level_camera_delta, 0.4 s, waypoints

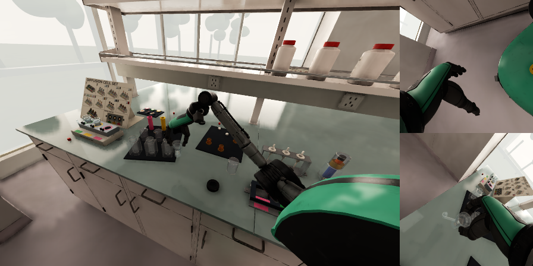R -75 339 443, -3 100 -1, -99 -3 12, 35, tips 15 22 124, 23 73 125, 6 71 125, -11 43 56, -22 42 51. L -312 925 -182, -7 98 -20, 47 -14 -87, 96, tips 15 12 123, 21 -106 124, 4 -106 125, -13 -107 122, -28 -104 102. Base. Head -32 28. Camera 1344, 3 54 84, 100 -5 0

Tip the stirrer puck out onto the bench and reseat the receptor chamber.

R556528503497494501485t501517496i499490498m500494498r500499500l501500500 L500500500 B500500500
